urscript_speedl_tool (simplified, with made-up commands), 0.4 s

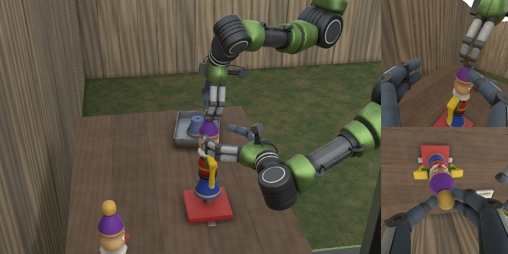R 52 664 1166, -14 98 -17, 26 -13 -96, 20, tips 0 -18 145, 12 18 146, -12 19 146. L 74 665 1049, -73 0 69, 69 0 73, 75, tips 0 47 145, 12 -46 147, -12 -46 147. Base. Camera 991, 0 52 85, 100 0 0

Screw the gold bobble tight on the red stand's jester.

right: speedl(in_tool([-0.006, 0.001, 0.001, -0.37, 0.29, -2.05]), a=5)
right: rq_move(190)
right: set_thumb([0.000, -0.022, 0.002])
right: set_index([0.000, 0.016, 0.001])
right: set_middle([0.000, 0.013, 0.001])
left: speedl(in_tool([0.000, 0.000, 0.000, 0.00, 0.00, 0.00]), a=5)
left: rq_move(100)
left: set_thumb([0.000, 0.000, 0.000])
left: set_index([0.000, 0.000, 0.000])
left: set_middle([0.000, 0.000, 0.000])
set_base([0.000, 0.000, 0.000])
